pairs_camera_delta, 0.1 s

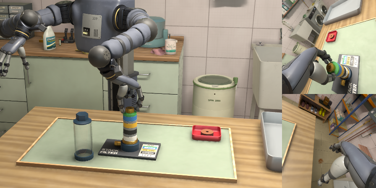R -510 -96 1663, 0 94 33, -58 27 -77, 96, tips 15 -12 123, 21 106 124, 4 106 125, -13 107 122, -28 104 102. L -39 50 1444, 0 95 33, -87 16 -47, 39, tips 15 -20 124, 23 -74 126, 6 -74 125, -10 -40 66, -21 -39 59. Base. Camera 693, 0 -95 -33

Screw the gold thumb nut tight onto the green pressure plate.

R: position x=+0 y=+0 z=+0 | L: position x=+1 y=+0 z=+0 rotation rx=+0.0 ry=-4.3 rz=-1.5 grip=-10 thumb thumb_x=+0 thumb_y=-5 thumb_z=+0 index index_x=+0 index_y=+6 index_z=+0 middle middle_x=+0 middle_y=+4 middle_z=+1 ring ring_x=+0 ring_y=+0 ring_z=+0 little little_x=+0 little_y=+0 little_z=+0 | base forward=+0 left=+0 turn_left=+0.0
